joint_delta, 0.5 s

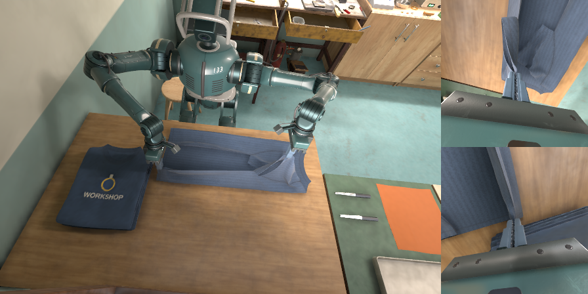R joints 118 26 -120 94 -76 67 -32, 520 -111 883, 21 1 -98, 98 5 21, 3. L joints 128 70 -106 99 -79 100 -60, 440 391 1004, 15 1 -99, -99 -3 -15, 3. Torso joints 264. Base. Camera 881 145 1663, -54 -2 -84, -15 99 7

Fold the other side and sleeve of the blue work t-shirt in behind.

R519522477592428454586503 L499626511671469496537503 B500500500
